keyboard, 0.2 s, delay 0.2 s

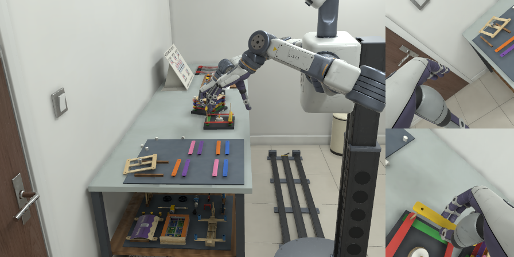R 42 647 1972, -1 100 -1, -99 0 12, 15, tips 15 31 125, 24 61 126, 6 61 126, -10 40 63, -21 39 57. L 95 393 1172, 0 100 0, 98 0 -20, 96, tips 15 12 123, 21 -106 124, 4 -106 125, -13 -107 122, -28 -104 102. Base. Camera 761, -2 37 93, 100 6 0

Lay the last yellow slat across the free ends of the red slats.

R> f17 x15
